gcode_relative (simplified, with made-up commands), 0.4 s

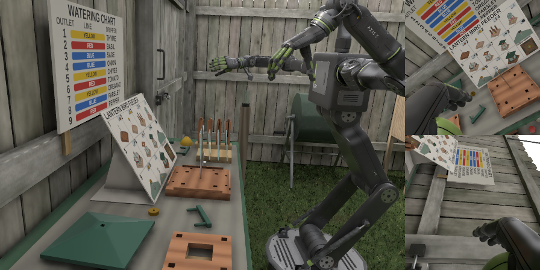R 567 -331 1159, 90 -10 -43, 27 90 34, 96, tips 15 -12 123, 21 106 124, 4 106 125, -13 107 122, -28 104 102. L 388 543 1210, 0 0 -100, -100 0 0, 96, tips 15 12 123, 21 -106 124, 4 -106 125, -13 -107 122, -28 -104 102. Base. Camera 648 1446 1271, -2 -97 -26, -100 0 4

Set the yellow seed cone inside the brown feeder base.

T1 G91 G1 X-30.3 Y9.9 Z-63.5 A21.0 B30.0 C-1.4 S96.0
T2 G91 G1 X0.3 Y0.1 Z-0.1
